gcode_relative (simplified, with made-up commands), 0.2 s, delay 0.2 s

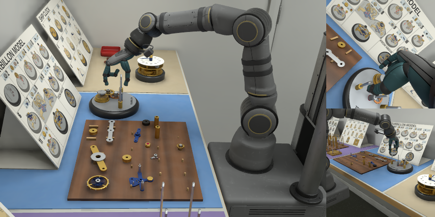R 485 -167 971, 0 4 -100, 100 2 0, 31, tips 13 9 104, 12 70 106, 5 37 62. Base. Camera 426 936 1477, -8 -88 -47, -100 6 6

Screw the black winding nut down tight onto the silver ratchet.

G91 G1 X-28.1 Y21.4 Z-21.1 A-0.4 B-0.2 C9.0 S31.5
